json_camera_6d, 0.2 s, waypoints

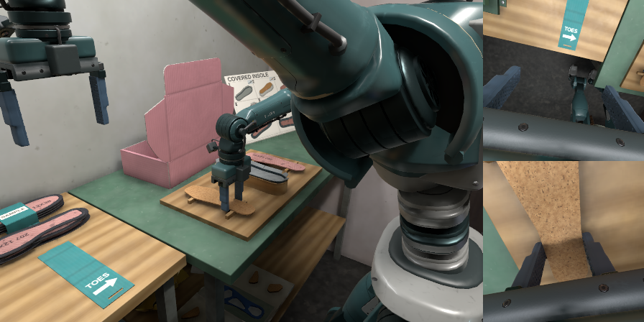R -26 109 860, -1 91 41, 58 -33 75, 49. L -259 -52 469, -1 91 40, 56 -33 76, 110. Base. Camera 483, 1 -91 -40
{"right": {"position": [-0.026, 0.109, 0.860], "rotation": [-0.815, -0.244, 0.526, 0.580, -0.327, 0.746], "gripper": 0.049}, "left": {"position": [-0.259, -0.052, 0.469], "rotation": [-0.826, -0.236, 0.512, 0.564, -0.328, 0.758], "gripper": 0.110}, "base": [0.000, 0.000, 0.000]}

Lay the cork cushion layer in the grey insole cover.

{"right": {"position": [-0.026, 0.108, 0.859], "rotation": [-0.815, -0.244, 0.525, 0.579, -0.327, 0.747], "gripper": 0.045}, "left": {"position": [-0.259, -0.052, 0.469], "rotation": [-0.826, -0.236, 0.512, 0.564, -0.328, 0.758], "gripper": 0.110}, "base": [0.000, 0.000, 0.000]}
